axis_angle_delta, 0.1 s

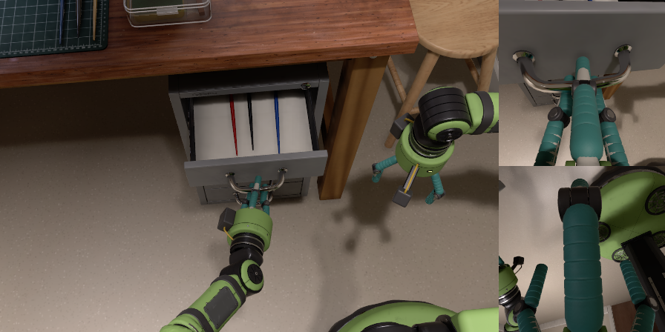R 404 82 716, 0 0 -100, 0 -100 0, 102. L 466 349 581, 92 -21 -34, 0 -85 53, 17. Camera 24 379 1647, 42 -1 -91, -8 -100 -2

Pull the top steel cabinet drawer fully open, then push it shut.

right position: 0.1 0.0 0.0; rotation: -0.03 1.00 -0.02 0.1
left position: 7.0 0.1 0.0; rotation: 0.46 -0.88 -0.04 0.3; gripper: 0.0
